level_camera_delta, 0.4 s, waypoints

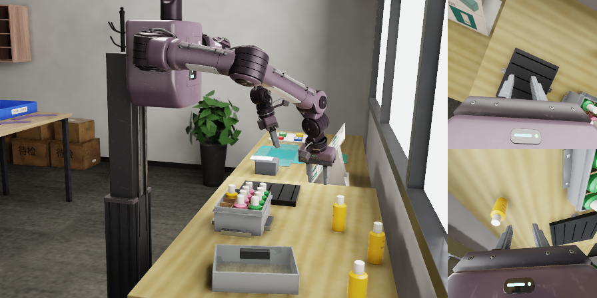R 320 454 1544, 16 94 30, -88 -1 48, 42. L 219 416 1912, 34 94 2, 9 -1 -100, 35. Base. Camera 624, 0 23 97, 100 -2 0

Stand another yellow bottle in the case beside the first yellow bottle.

R573521482500521499500 L500500500500500500500 B500500500
